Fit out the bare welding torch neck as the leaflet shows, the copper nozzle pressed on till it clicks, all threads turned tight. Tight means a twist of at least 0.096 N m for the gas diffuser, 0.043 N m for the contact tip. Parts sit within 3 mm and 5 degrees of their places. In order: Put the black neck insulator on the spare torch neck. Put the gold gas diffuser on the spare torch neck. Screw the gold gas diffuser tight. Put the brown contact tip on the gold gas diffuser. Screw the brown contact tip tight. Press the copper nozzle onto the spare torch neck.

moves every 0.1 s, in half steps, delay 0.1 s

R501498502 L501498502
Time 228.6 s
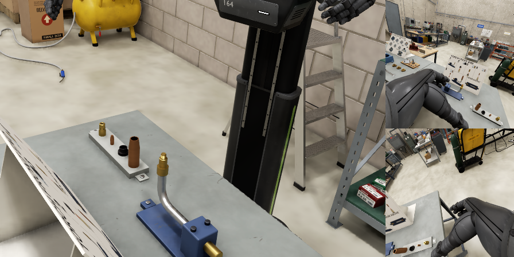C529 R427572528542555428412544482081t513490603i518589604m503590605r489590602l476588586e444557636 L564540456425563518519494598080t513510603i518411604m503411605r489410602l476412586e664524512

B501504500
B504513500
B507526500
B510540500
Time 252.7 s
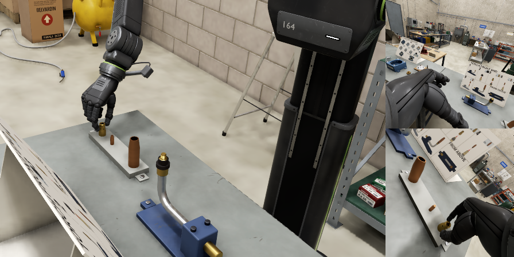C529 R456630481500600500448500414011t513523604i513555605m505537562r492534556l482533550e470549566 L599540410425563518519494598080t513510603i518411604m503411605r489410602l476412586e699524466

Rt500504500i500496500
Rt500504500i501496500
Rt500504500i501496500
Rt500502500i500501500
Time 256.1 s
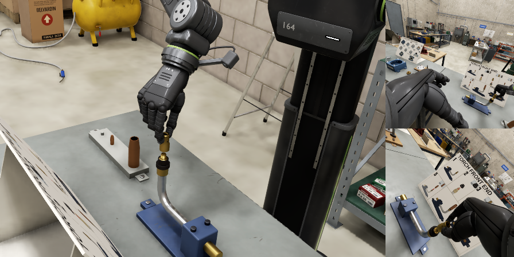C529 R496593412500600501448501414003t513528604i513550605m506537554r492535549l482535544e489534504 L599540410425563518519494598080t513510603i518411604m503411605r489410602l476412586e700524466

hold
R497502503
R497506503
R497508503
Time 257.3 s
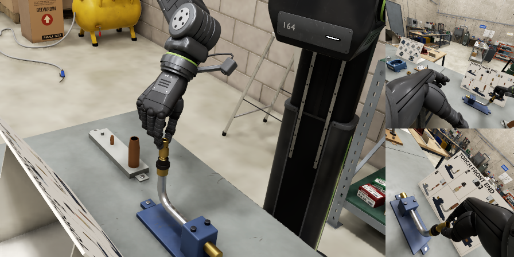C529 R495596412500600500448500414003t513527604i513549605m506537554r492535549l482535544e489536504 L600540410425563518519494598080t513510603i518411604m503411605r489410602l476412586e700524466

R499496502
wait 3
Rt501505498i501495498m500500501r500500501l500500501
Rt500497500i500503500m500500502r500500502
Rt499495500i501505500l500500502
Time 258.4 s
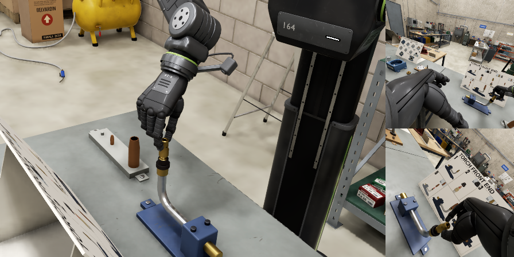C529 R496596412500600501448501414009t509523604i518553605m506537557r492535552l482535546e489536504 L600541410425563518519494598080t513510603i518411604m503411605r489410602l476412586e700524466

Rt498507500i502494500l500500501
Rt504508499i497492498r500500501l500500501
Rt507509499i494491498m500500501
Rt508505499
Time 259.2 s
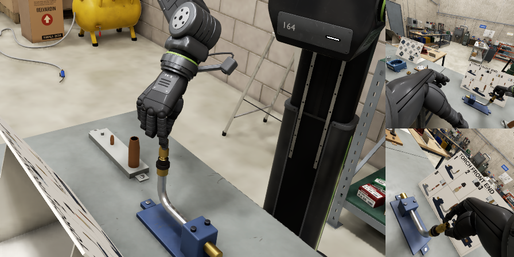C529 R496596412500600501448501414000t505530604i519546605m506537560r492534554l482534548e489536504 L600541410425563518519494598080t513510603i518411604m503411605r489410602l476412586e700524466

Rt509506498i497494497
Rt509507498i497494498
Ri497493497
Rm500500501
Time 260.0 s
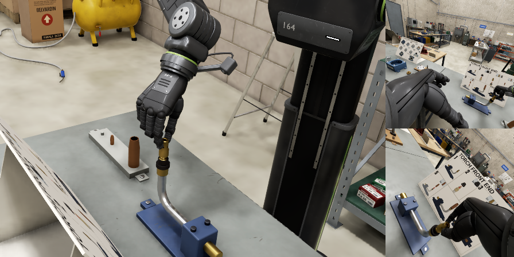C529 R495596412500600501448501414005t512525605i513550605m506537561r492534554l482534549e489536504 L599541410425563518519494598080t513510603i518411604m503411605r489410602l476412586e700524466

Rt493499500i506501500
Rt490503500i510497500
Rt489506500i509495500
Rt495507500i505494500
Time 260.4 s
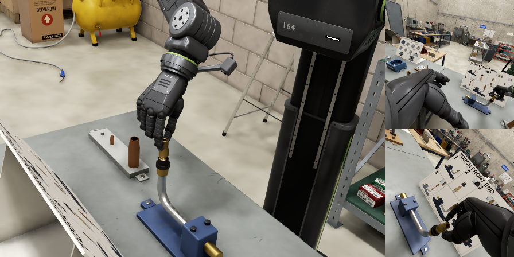C529 R495596412500600501448501414008t507524604i519552605m506537561r492534554l482534549e489536504 L599541410425563518519494598080t513510603i518411604m503411605r489410602l476412586e700524466

Rt502508500i499493499
Rt507509499i495491498
Rt508508499i495491498
Rt507504499i496494498
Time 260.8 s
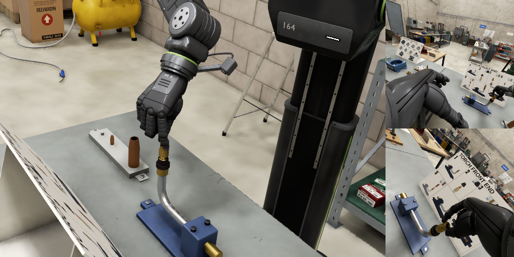C529 R495596412500600501448501414000t504532605i522545605m506537561r492534554l482534549e489536504 L599540410425563518519494598080t513510603i518411604m503411605r489410602l476412586e700524466

Rt507504499
Rt508505499i497495497
Ri497495497
Rt509506498i497495497
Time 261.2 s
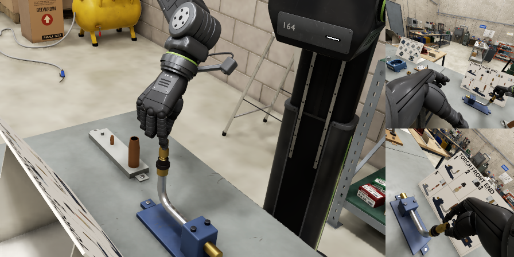C529 R495596412500600501448501414000t505530605i519546605m506537561r492534554l482534549e489536504 L599541410425563518519494598080t513510603i518411604m503411605r489410602l476412586e700524466

Ri496494497
Rt509507497
hold
hold
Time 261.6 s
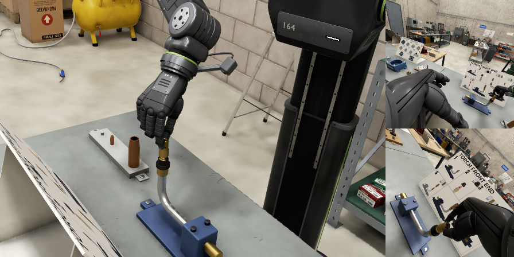C529 R495596412500600501448501414003t510527605i515548605m506537561r492534554l482534549e489536504 L599541410425563518519494598080t513510603i518411604m503411605r489410602l476412586e700524466

Rt504498500i499503500
Rt503496500i499506500
Rt501496500
Rt496498500i504503500
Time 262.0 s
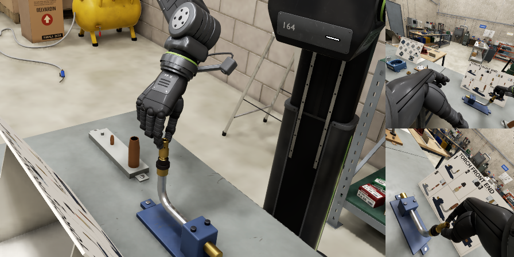C529 R495596412500600501448501414007t513524605i513552605m506537561r492534554l482534549e489536504 L599540410425563518519494598080t513510603i518411604m503411605r489410602l476412586e700524466

Rt490501500i508498500
Rt489505500i510495500
Rt492506500i507494500
Rt499507500i501493500
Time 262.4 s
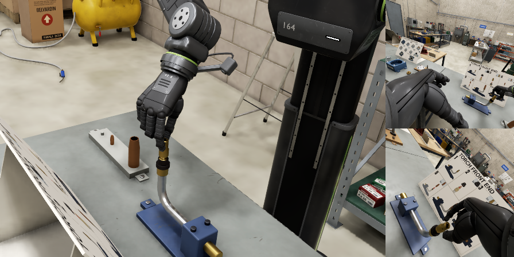C529 R495596412500600501448501414005t503526605i523550605m506537561r492534554l482534549e489536504 L599541410425563518519494598080t513510603i518411604m503411605r489410602l476412586e700524466

Rt505509499i496492498
Rt508509499i495491498
Rt507505499i496494498
Rt507504499
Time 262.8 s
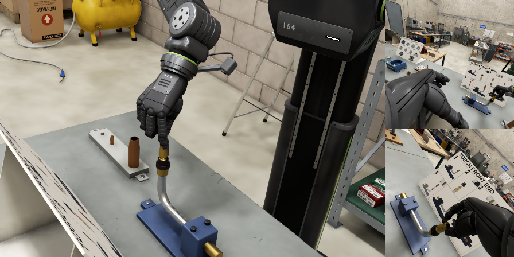C529 R495596412500600501448501414000t504532605i521545605m506537561r492534554l482534549e489536504 L600541410425563518519494598080t513510603i518411604m503411605r489410602l476412586e700524466

Rt508504499
Ri497495497
Rt508506498i496495497
Rt509506498i496494497
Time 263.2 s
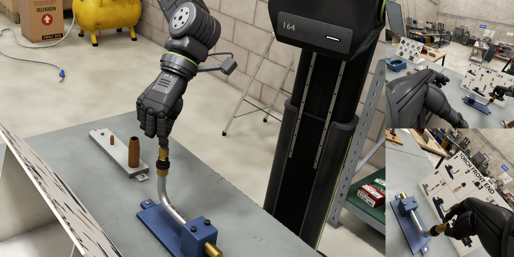C529 R495596412500600501448501414000t506530605i520546605m506537561r492534554l482534549e489536504 L599541410425563518519494598080t513510603i518411604m503411605r489410602l476412586e700524466

Ri497493497
Rt508508498
hold
Rt504499500i498502500
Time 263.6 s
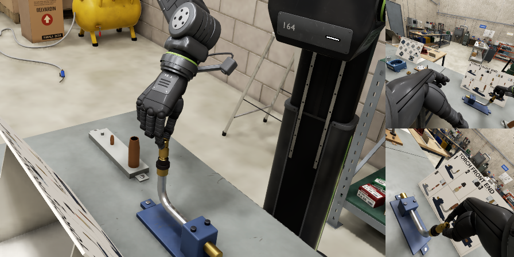C529 R495596412500600501448501414003t510527605i515548605m506537561r492534554l482534549e489536504 L599541410425563518519494598080t513510603i518411604m503411605r489410602l476412586e700524466

Rt503496499i498505500
Rt503496500i499505500
Rt498497500i502503500
Rt492500500i507500500
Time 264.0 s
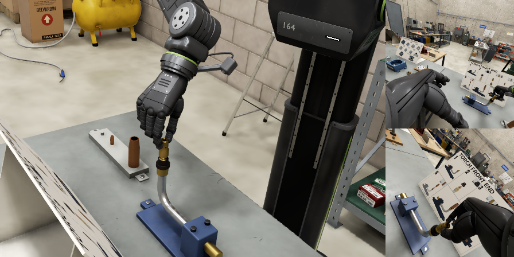C529 R496596412500600501448501414009t513524605i513553605m506537561r492534554l482534549e489536504 L600541410425563518519494598080t513510603i518411604m503411605r489410602l476412586e700524466

Rt489504500i510497500
Rt490506500i509495500
Rt496507500i504494500
Rt503508499i498492498
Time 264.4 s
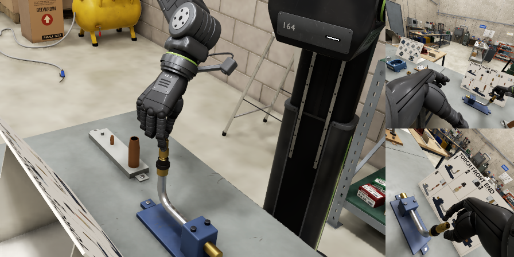C529 R495596412500600501448501414005t503526605i523550605m506537561r492534554l482534549e489536504 L599541410425563518519494598080t513510603i518411604m503411605r489410602l476412586e700524466

Rt508509499i495491498
Rt508505499i495493498
hold
Rt507504499i497495498
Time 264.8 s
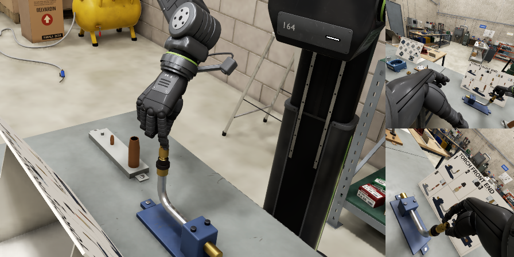C529 R496596412500600501448501414000t505531604i521545605m506537561r492534554l482534549e489536504 L600540410425563518519494598080t513510603i518411604m503411605r489410602l476412586e700524466

Rt508505499i497495498
R499500504i497495497
Rt508506498i496494497
Rt509507498
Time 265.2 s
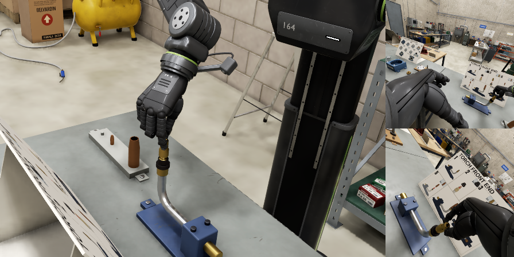C529 R495596412500600501448501414000t506529605i518547605m506537561r492534554l482534549e489536504 L600541410425563518519494598080t513510603i518411604m503411605r489410602l476412586e700524466

Ri497493497
Rt508509497
Rt504500499i498501500
Rt503498499i499504500
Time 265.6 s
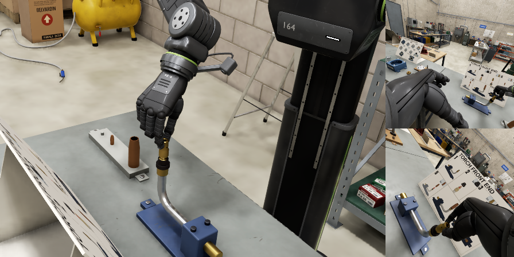C529 R495596412500600501448501414003t511527605i513548605m506537561r492534554l482534549e489536504 L600540410425563518519494598080t513510603i518411604m503411605r489410602l476412586e700524466

Rt502496500i499505500
Rt500497500i501504500
Rt494499500i505502500
Rt490502500i509498500
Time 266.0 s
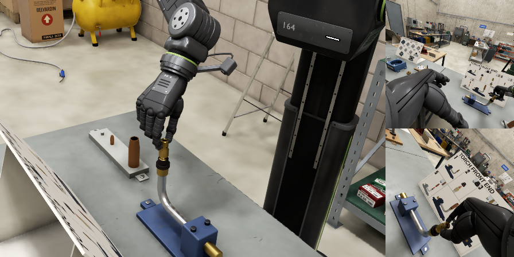C529 R495596412500600501448501414009t513523605i514553605m506537561r492534554l482534549e489536504 L599541410425563518519494598080t513510603i518411604m503411605r489410602l476412586e700524466

Rt489505500i510495500
Rt494506500i506494500
Rt500508500i500493499
Rt506509499i496491498
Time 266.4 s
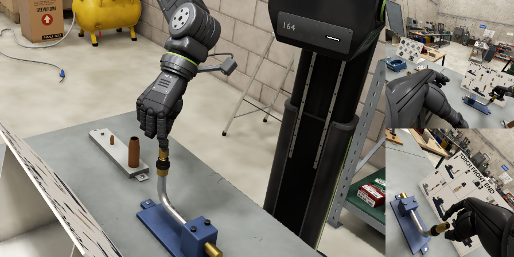C529 R495596412500600501448501414002t502528605i524548605m506537561r492534554l482534549e489536504 L599540410425563518519494598080t513510603i518411604m503411605r489410602l476412586e700524466

Rt508509499i495491498
Rt507505499i496494498
Rt507504499
Rt508505499i497495497
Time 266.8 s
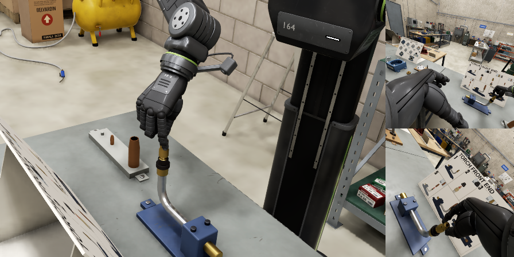C529 R495596412500600501448500414000t505531605i521545605m506537561r492534554l482534549e489536504 L600540410425563518519494598080t513510603i518411604m503411605r489410602l476412586e700524466

Ri497495497
Rt508506498i496495497
Rt509506498
Ri497493498
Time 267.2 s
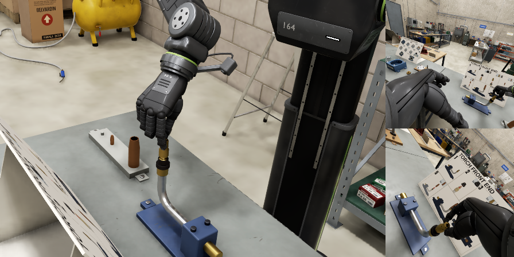C529 R495596412500600501448501414000t506530605i518547605m506537561r492534554l482534549e489536504 L599541410425563518519494598080t513510603i518411604m503411605r489410602l476412586e700524466

Rt508508498
hold
Rt504499500i498503500
R501500502t504496500i499505500
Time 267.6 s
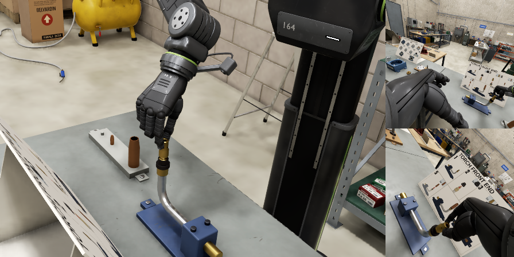C529 R495596412500600501448500414003t510527605i514548606m506537561r492534554l482534549e489536504 L599540410425563518519494598080t513510603i518411604m503411605r489410602l476412586e700524466

Rt502496500i499505500
Rt497498500i503503500
Rt492501500i508500500
Rt489504500i510496500
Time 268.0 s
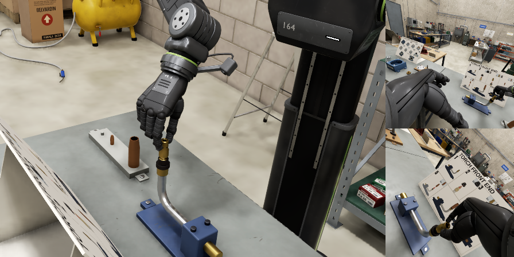C529 R496596412500600501448501414009t512523605i514553605m506537561r492534554l482534549e489536504 L600541410425563518519494598080t513510603i518411604m503411605r489410602l476412586e700524466

Rt492506499i508494499
Rt497507499i502494499
Rt504508499i497492498
Rt508509499i495491498
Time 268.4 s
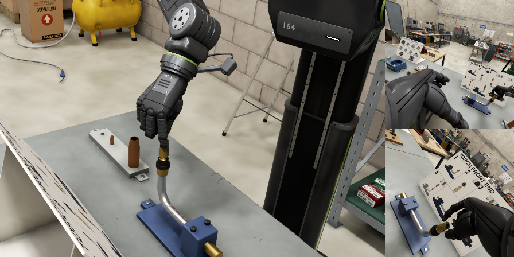C529 R495596412500600501448501414000t502530604i523547605m506537561r492534554l482534549e489536504 L599540410425563518519494598080t513510603i518411604m503411605r489410602l476412586e700524466

Rt508505500i496494499
hold
Rt507505499i497495498
Rt508506498i497495497
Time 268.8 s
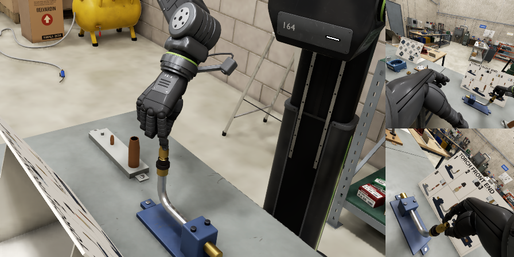C529 R496596412500600501448500414000t505530605i521545606m506537561r492534554l482534549e489536504 L600540410425563518519494598080t513510603i518411604m503411605r489410602l476412586e700524466

Ri496495497
Rt509506498
Rt509507498i497494498
Ri497493497
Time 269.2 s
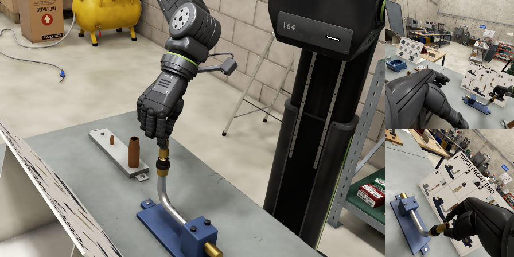C529 R496596412500600501448501414001t507528605i517547605m506537561r492534554l482534549e489536504 L600541410425563518519494598080t513510603i518411604m503411605r489410602l476412586e700524466

Rt507509497
Rt504500500i498501500
Rt503497499i499504500
Rt502496500i499506500
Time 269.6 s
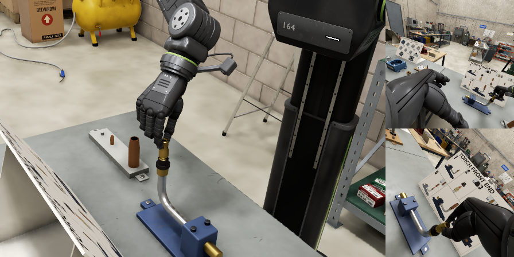C529 R495596412500600501448501414005t511526605i513549605m506537561r492534554l482534549e489536504 L599540410425563518519494598080t513510603i518411604m503411605r489410602l476412586e700524466

Rt499497500i501504500
Rt494500500i506501500
Rt490503500i510497500
Rt490505500i510495500
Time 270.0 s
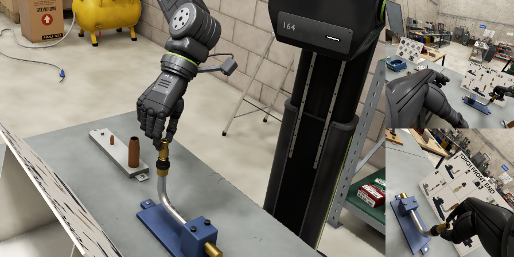C529 R496596412500600501448501414009t509523605i517553605m506537561r492534554l482534549e489536504 L600541410425563518519494598080t513510603i518411604m503411605r489410602l476412586e700524466

Rt495506500i505494500
Rt501508500i499493499
Rt506509499i495491498
Rt507509498i495491497
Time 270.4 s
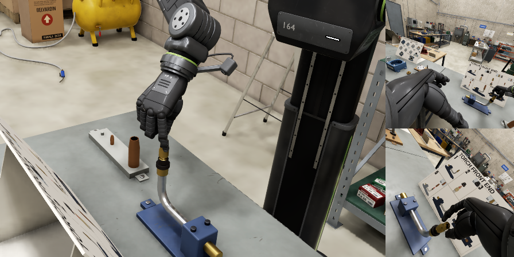C529 R495596412500600501448501414000t503530605i523546605m506537561r492534554l482534549e489536504 L599541410425563518519494598080t513510603i518411604m503411605r489410602l476412586e700524466

Rt508505499i497494498
Ri497495498
Rt508504499
Rt508504498i496495497
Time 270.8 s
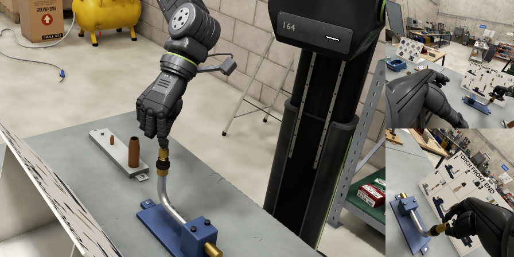C529 R495596412500600501448501414000t505531604i521546605m506537561r492534554l482534549e489536504 L599541410425563518519494598080t513510603i518411604m503411605r489410602l476412586e700524466

Rt509505498i496494497
Ri496494497
Rt509507498
hold
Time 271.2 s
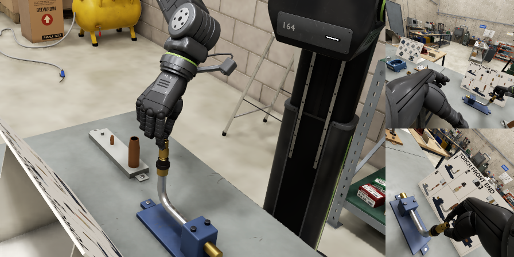C529 R495596412500600501448501414001t507529604i516548605m506537561r492534554l482534549e489536504 L599541410425563518519494598080t513510603i518411604m503411605r489410602l476412586e700524466

Rt508508498i500493498
Rt505497500i499503500
Rt504494500i498506500
Rt502495500i499505500
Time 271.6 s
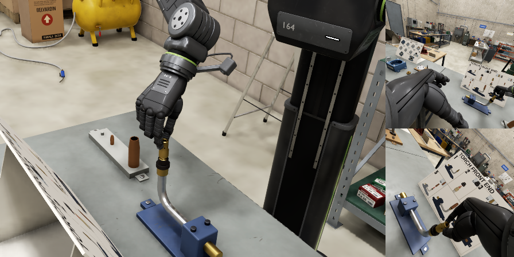C529 R495596412500600501448501414003t510527604i514549605m506537561r492534554l482534549e489536504 L599540410425563518519494598080t513510603i518411604m503411605r489410602l476412586e700524466

Rt497498500i504503500
Rt491502500i509499500
Rt489505500i510495500
Rt493506500i507494500
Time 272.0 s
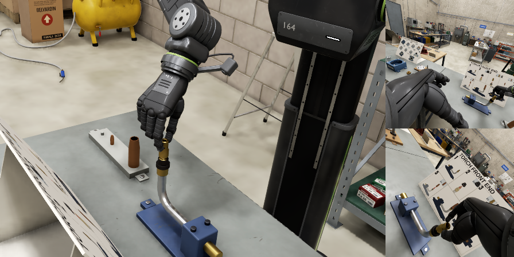C529 R496596412500600501448501414009t509523604i517553605m506537561r492534554l482534549e489536504 L600541410425563518519494598080t513510603i518411604m503411605r489410602l476412586e700524466

Rt499507500i501493499
Rt505509499i496492498
Rt508509499i495491498
Rt508505499i496494498
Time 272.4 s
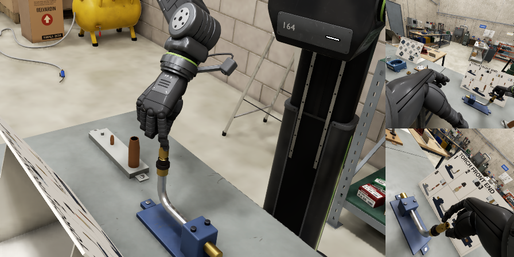C529 R495596412500600501448501414000t504531604i522546605m506537561r492534554l482534549e489536504 L599541410425563518519494598080t513510603i518411604m503411605r489410602l476412586e700524466

hold
Rt508504499
Ri497495498
Rt508505498i496494497
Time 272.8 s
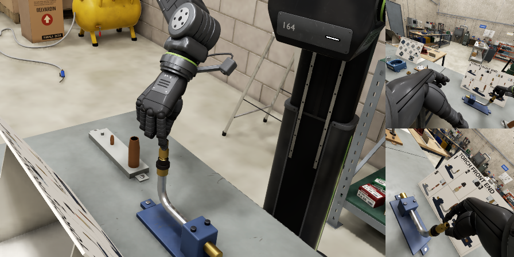C529 R495596412500600501448501414000t505531604i520546605m506537561r492534554l482534549e489536504 L599541410425563518519494598080t513510603i518411604m503411605r489410602l476412586e700524466

Rt509506498i496494497
Rt509506498i497493497
Rt509507498
hold
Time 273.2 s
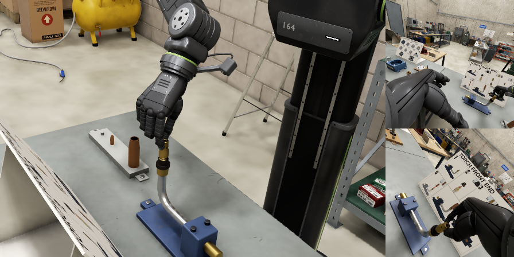C529 R495596412500600501448501414001t508528604i515548605m506537561r492534554l482534549e489536504 L599540410425563518519494598080t513510603i518411604m503411605r489410602l476412586e700524466

Rt505498500i499502500
Rt504495500i498505500
Ri499505500
Rt499497500i502504500
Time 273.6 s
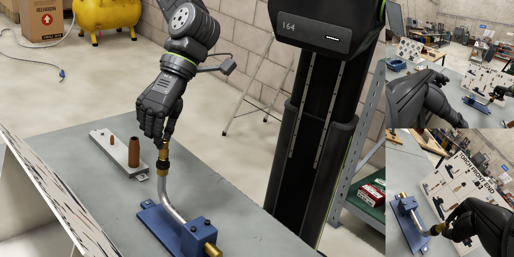C529 R495596412500600501448501414006t512525604i513550605m506537561r492534554l482534549e489536504 L599540410425563518519494598080t513510603i518411604m503411605r489410602l476412586e700524466

R499500504t493500500i507501500
Rt489504500i510497500
Rt490506500i509495500
Rt496507500i504494500
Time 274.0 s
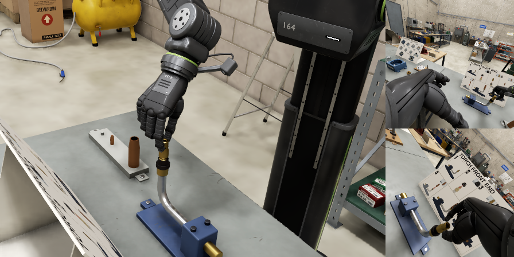C529 R496596412500600501448501414008t506524605i520553605m506537561r492534554l482534549e489536504 L600541410425563518519494598080t513510603i518411604m503411605r489410602l476412586e700524466

Rt503508500i498492499
Rt508509499i495490497
Rt508506500i495493498
hold
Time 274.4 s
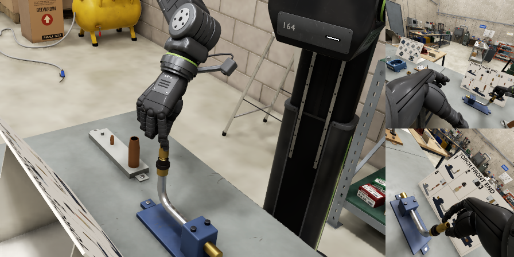C529 R495596412500600501448501414000t504531605i522545605m506537561r492534554l482534549e489536504 L600541410425563518519494598080t513510603i518411604m503411605r489410602l476412586e700524466

Rt507504499
Rt508505498i497494497
Rt508505498i496494497
Rt509505498
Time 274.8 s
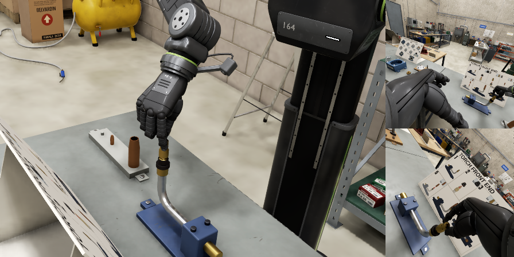C529 R495596412500600501448501414000t505531605i520546606m506537561r492534554l482534549e489536504 L599541410425563518519494598080t513510603i518411604m503411605r489410602l476412586e700524466

Rt509506498i497493497
Rt509507498i498493497
hold
Rt505499500i498501500
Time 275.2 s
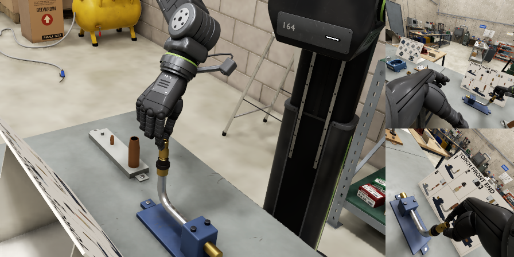C529 R495596412500600501448501414002t509528604i515548605m506537561r492534554l482534549e489536504 L599540410425563518519494598080t513510603i518411604m503411605r489410602l476412586e700524466

Rt504497500i499504500
Rt504495500i499505500
Rt501496500i501504500
Rt495499500i505501500
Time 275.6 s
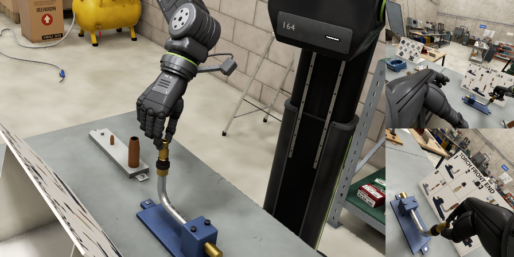C529 R496596412500600501448501414007t513525605i513552605m506537561r492534554l482534549e489536504 L600540410425563518519494598080t513510603i518411604m503411605r489410602l476412586e700524466

Rt490502500i509498500
Rt489505500i510495500
Rt493506500i506494500
Rt500508500i500493499
